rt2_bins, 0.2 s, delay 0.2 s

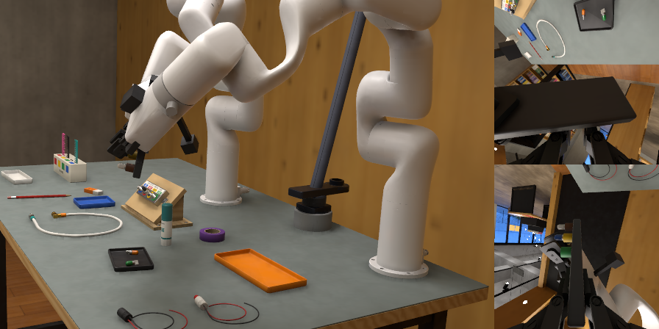R 540 76 306, 55 80 -25, -84 51 -19, 13. L 610 107 273, 21 -74 -64, 52 63 -57, 15. Camera 1127 1117 454, -61 -77 -18, -79 62 5

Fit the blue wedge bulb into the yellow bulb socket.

0 120 133 121 122 118 143 255 125 139 142 128 128 128 212
